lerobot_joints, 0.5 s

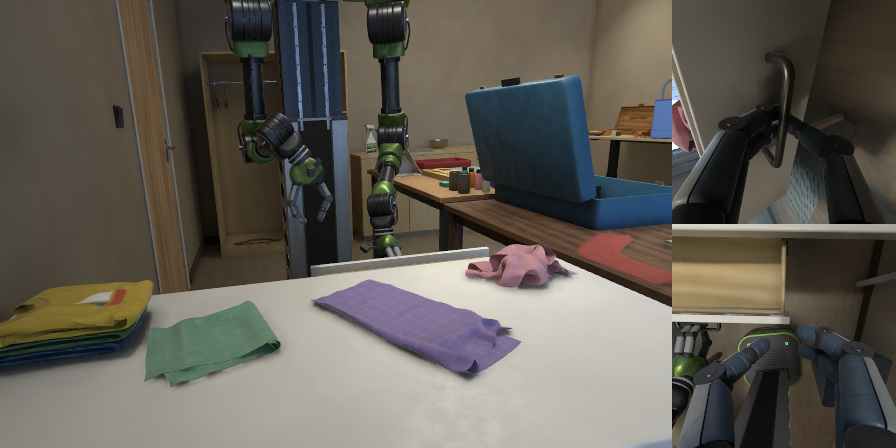R joints 0 -16 121 40 -94 94, 395 -148 907, 17 0 -99, 0 -100 0, 30, tips 0 -24 145, 12 23 147, -12 23 147. L joints -33 -19 81 -9 -49 33, 393 100 699, 82 -7 -58, -57 4 -82, 0, tips 0 3 142, 12 -2 144, -12 -2 145. Torso joints 702. Base. Camera 1448 -411 1149, -93 29 -24, 31 95 -4
{"right_j1.pos": -0.4, "right_j2.pos": -15.6, "right_j3.pos": 121.1, "right_j4.pos": 40.1, "right_j5.pos": -94.0, "right_j6.pos": 93.9, "right_grip.pos": 24, "right_thumb_x.pos": 0.0, "right_thumb_y.pos": -24.1, "right_thumb_z.pos": 145.3, "right_index_x.pos": 11.5, "right_index_y.pos": 22.8, "right_index_z.pos": 146.9, "right_middle_x.pos": -11.5, "right_middle_y.pos": 22.7, "right_middle_z.pos": 146.6, "left_j1.pos": -32.7, "left_j2.pos": -18.6, "left_j3.pos": 81.1, "left_j4.pos": -9.0, "left_j5.pos": -49.5, "left_j6.pos": 33.1, "left_grip.pos": 0, "left_thumb_x.pos": 0.0, "left_thumb_y.pos": 3.5, "left_thumb_z.pos": 142.5, "left_index_x.pos": 11.5, "left_index_y.pos": -1.7, "left_index_z.pos": 144.4, "left_middle_x.pos": -11.5, "left_middle_y.pos": -2.0, "left_middle_z.pos": 144.6, "t1.pos": 702.4, "forward.pos": 0.0, "left.pos": 0.0, "turn_left.pos": 0.0}

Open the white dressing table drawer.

{"right_j1.pos": -0.4, "right_j2.pos": -15.7, "right_j3.pos": 121.1, "right_j4.pos": 40.1, "right_j5.pos": -94.0, "right_j6.pos": 93.9, "right_grip.pos": 23, "right_thumb_x.pos": 0.0, "right_thumb_y.pos": -24.2, "right_thumb_z.pos": 145.2, "right_index_x.pos": 11.5, "right_index_y.pos": 22.9, "right_index_z.pos": 146.8, "right_middle_x.pos": -11.5, "right_middle_y.pos": 22.8, "right_middle_z.pos": 146.6, "left_j1.pos": -35.0, "left_j2.pos": -20.7, "left_j3.pos": 82.9, "left_j4.pos": -9.7, "left_j5.pos": -49.4, "left_j6.pos": 35.8, "left_grip.pos": 0, "left_thumb_x.pos": 0.0, "left_thumb_y.pos": -13.4, "left_thumb_z.pos": 132.5, "left_index_x.pos": 11.5, "left_index_y.pos": 10.8, "left_index_z.pos": 136.7, "left_middle_x.pos": -11.5, "left_middle_y.pos": 11.4, "left_middle_z.pos": 137.6, "t1.pos": 702.6, "forward.pos": 0.2, "left.pos": 0.0, "turn_left.pos": 0.0}
